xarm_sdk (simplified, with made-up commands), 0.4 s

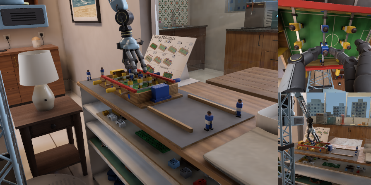R 611 49 123, 1 -11 -99, 6 -99 11, 15, tips 0 -20 176, 30 95 176, 0 19 177, -30 95 176. Base. Camera 53 -1098 420, 44 84 -32, 88 -48 -6
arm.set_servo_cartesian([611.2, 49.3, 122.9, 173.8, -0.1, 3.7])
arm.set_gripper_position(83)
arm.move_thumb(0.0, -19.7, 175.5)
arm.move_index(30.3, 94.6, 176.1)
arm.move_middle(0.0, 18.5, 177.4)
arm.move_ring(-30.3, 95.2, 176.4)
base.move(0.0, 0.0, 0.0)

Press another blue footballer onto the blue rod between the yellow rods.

arm.set_servo_cartesian([611.0, 49.5, 99.8, 173.8, -0.2, 3.7])
arm.set_gripper_position(2)
arm.move_thumb(0.0, -1.6, 168.1)
arm.move_index(30.3, 94.3, 176.2)
arm.move_middle(0.0, -8.8, 164.8)
arm.move_ring(-30.3, 95.1, 176.4)
